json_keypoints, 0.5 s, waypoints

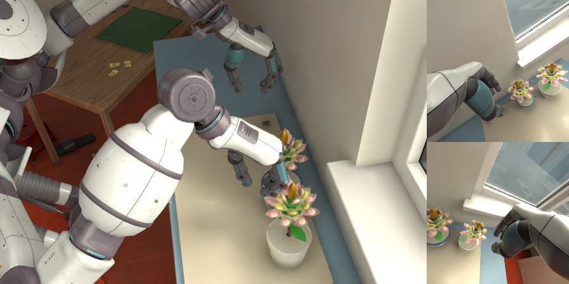R 767 -373 362, -1 0 -100, 97 -26 -1, 19, tips 21 39 153, 30 77 155, 5 78 155. L 767 -97 376, -3 -8 -100, -100 -5 3, 40, tips 21 -28 153, 30 -88 155, 6 -88 154. Camera 745 -969 1100, -6 69 -72, 100 2 -7
{"right": {"points": [767.2, -372.7, 481.7, 748.0, -367.6, 361.8, 785.2, -377.6, 361.6], "thumb": [21.3, 38.6, 153.4], "index": [29.9, 77.4, 155.0], "middle": [5.4, 77.8, 154.8]}, "left": {"points": [770.6, -87.9, 495.9, 737.2, -98.5, 377.3, 796.9, -95.7, 375.3], "thumb": [21.2, -27.7, 152.7], "index": [30.1, -87.6, 154.7], "middle": [5.7, -88.2, 154.3]}}

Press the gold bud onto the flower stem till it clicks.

{"right": {"points": [766.7, -373.1, 481.7, 747.3, -368.1, 361.8, 784.9, -378.2, 361.6], "thumb": [21.5, 38.7, 152.7], "index": [30.0, 77.3, 155.0], "middle": [5.4, 77.7, 154.8]}, "left": {"points": [758.7, -75.6, 501.3, 724.0, -85.6, 383.0, 783.9, -82.9, 380.4], "thumb": [21.3, -27.2, 152.7], "index": [30.1, -87.8, 154.7], "middle": [5.8, -88.4, 154.3]}}
